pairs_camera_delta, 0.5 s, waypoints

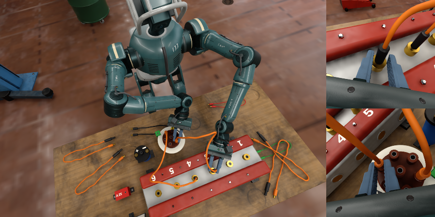R 70 155 774, -12 93 36, -96 -20 19, 14. L 236 285 715, -19 97 13, -96 -21 18, 25. Base. Camera 1711, -7 -43 -90

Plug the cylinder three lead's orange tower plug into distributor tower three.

R: position x=+0 y=+1 z=-1 rotation rx=+1.2 ry=-0.1 rz=-0.2 grip=-14 | L: position x=+0 y=-3 z=-7 rotation rx=+0.7 ry=-0.2 rz=+0.0 | base forward=+0 left=+0 turn_left=+0.0
